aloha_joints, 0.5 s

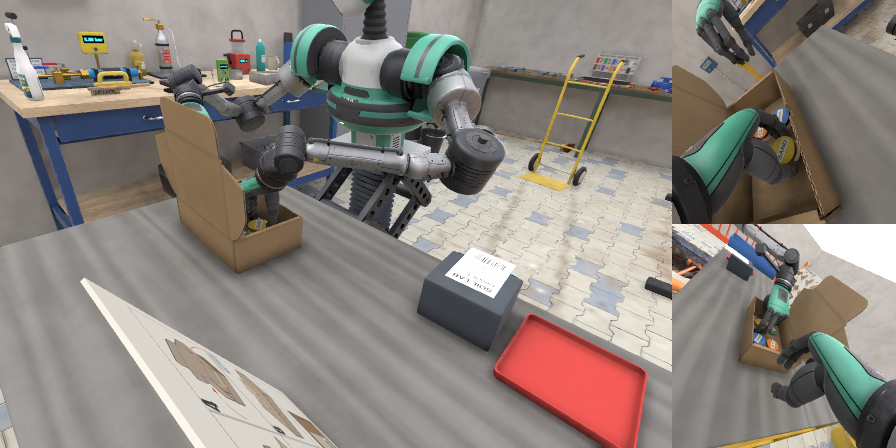R joints 40 39 -22 108 83 -73 -33, 499 -102 106, 10 28 -95, 34 89 30, 30, tips 15 24 124, 23 69 126, 6 69 125, -10 40 66, -21 39 59. L joints 67 47 -62 93 96 -69 -50, 506 120 26, 1 0 -100, -7 100 0, 38, tips 16 -20 125, 23 -72 125, 6 -74 125, -10 -43 56, -22 -42 51. Torso joints 236. Base. Camera 871 670 409, -64 -59 -49, -70 71 7
[1.163, 0.812, -1.081, 1.622, 1.682, -1.212, -0.866, 0.40, 0.016, -0.020, 0.125, 0.023, -0.072, 0.125, 0.006, -0.074, 0.125, -0.010, -0.043, 0.056, -0.022, -0.042, 0.051, 0.691, 0.675, -0.385, 1.884, 1.445, -1.279, -0.579, 0.31, 0.015, 0.024, 0.124, 0.023, 0.069, 0.126, 0.006, 0.069, 0.125, -0.010, 0.040, 0.066, -0.021, 0.039, 0.059, 0.236, 0.000, 0.000, 0.000]

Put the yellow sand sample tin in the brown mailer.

[1.150, 0.810, -1.084, 1.617, 1.675, -1.200, -0.876, 0.24, 0.016, -0.029, 0.123, 0.023, -0.069, 0.124, 0.006, -0.068, 0.123, -0.010, -0.043, 0.056, -0.021, -0.041, 0.051, 0.691, 0.675, -0.385, 1.883, 1.445, -1.279, -0.580, 0.31, 0.015, 0.025, 0.124, 0.023, 0.069, 0.126, 0.006, 0.069, 0.125, -0.010, 0.040, 0.066, -0.021, 0.040, 0.059, 0.237, 0.000, 0.000, 0.000]
